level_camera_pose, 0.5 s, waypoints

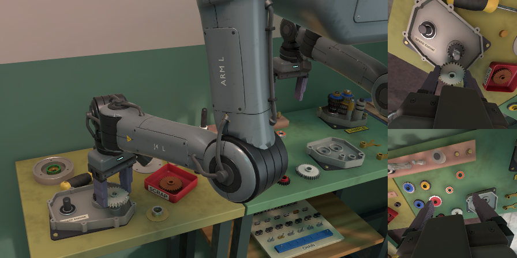R 293 526 1129, 0 100 0, 91 0 41, 94. L -147 614 764, 0 100 1, 66 0 75, 58. Base. Camera 682, 3 50 87, 100 -5 0
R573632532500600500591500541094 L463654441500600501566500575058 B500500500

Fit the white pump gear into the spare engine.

R573631532 L463660441500600501566500575051 B500501500
